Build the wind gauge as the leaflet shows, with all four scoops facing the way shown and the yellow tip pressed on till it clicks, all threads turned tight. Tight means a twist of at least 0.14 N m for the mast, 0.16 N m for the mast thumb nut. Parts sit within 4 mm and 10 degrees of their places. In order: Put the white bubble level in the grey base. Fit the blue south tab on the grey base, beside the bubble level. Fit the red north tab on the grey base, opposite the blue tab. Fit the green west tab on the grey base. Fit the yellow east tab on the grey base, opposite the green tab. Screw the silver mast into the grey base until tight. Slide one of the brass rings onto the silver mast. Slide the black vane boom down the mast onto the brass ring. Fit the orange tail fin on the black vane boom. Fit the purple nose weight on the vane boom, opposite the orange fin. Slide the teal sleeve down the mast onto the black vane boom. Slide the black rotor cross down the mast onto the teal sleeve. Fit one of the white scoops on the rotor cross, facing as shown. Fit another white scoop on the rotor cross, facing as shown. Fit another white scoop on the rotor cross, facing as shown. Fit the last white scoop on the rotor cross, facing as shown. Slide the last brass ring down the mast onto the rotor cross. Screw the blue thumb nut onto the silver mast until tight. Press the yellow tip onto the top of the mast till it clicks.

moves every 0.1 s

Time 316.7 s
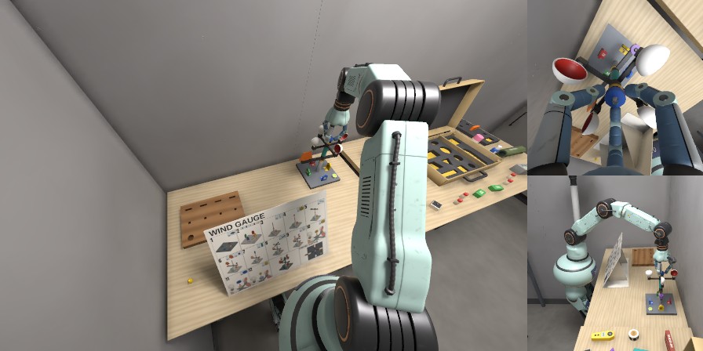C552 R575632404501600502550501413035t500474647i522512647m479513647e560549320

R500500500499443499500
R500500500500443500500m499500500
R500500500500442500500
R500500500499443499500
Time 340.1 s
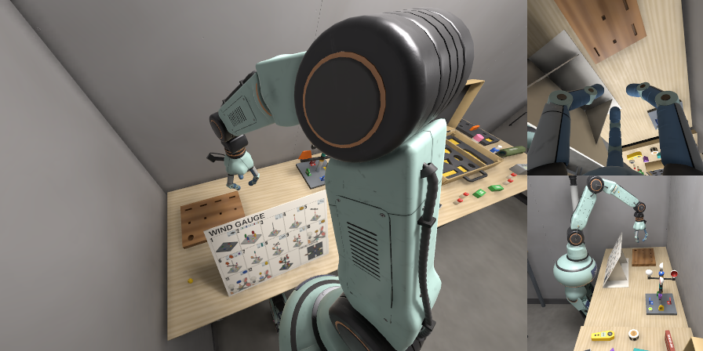C552 R481632341505600501563496578038t500473646i524513647m477513646e523522284

R451515467499474501500
R452516466499474500500
R454517464500475500500
R456518462500476501500
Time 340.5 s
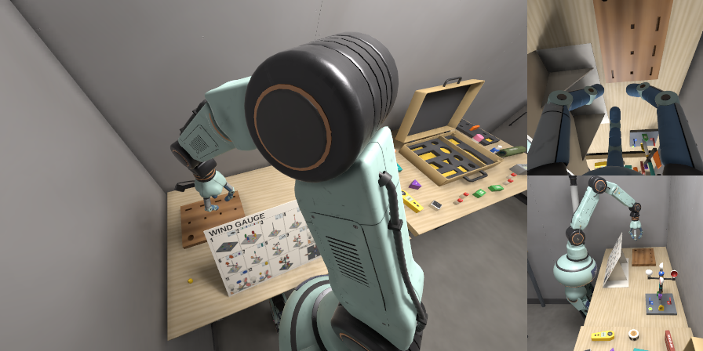C552 R460639326505600502527497596038t500473646i524513647m477513646e512526281

R459519459499475501500
R463520457499476501500
R467520455500477501500
R471522452499477501500
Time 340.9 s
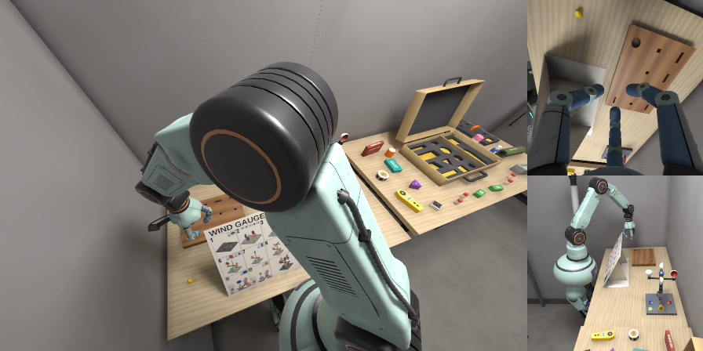C552 R441649304503600504486497599038t500473646i524513647m477513646e501530276

R475525451499478501500
R479528451499479501500
R483531452498480502500
R488536455498482502500
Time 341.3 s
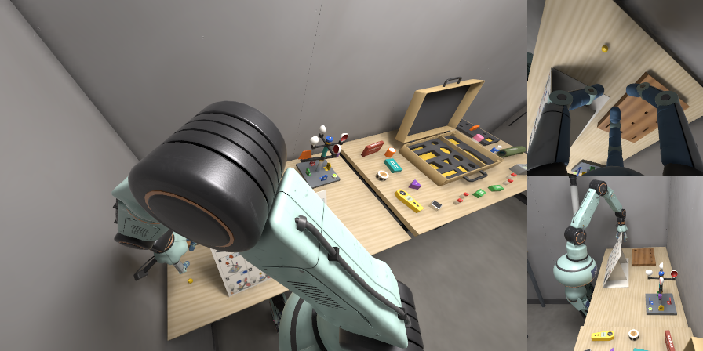C552 R433662282501600503456498590038t500473646i524513647m477513646e490535270

R492540460498485501500
R495541469497488501500
R497538481498492501500
R499531490499495501500
